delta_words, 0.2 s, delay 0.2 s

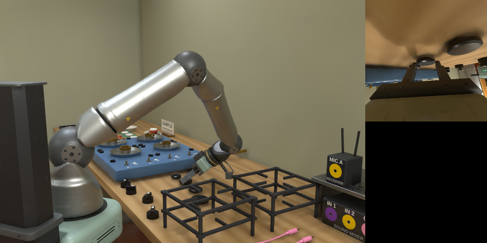R 11 431 1246, -70 65 28, -37 0 -93, 49. Base. Camera 1307, 0 17 99, 100 1 0

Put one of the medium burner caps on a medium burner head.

R left 18 up 72 away 51 cw 6 close 9 B500500500
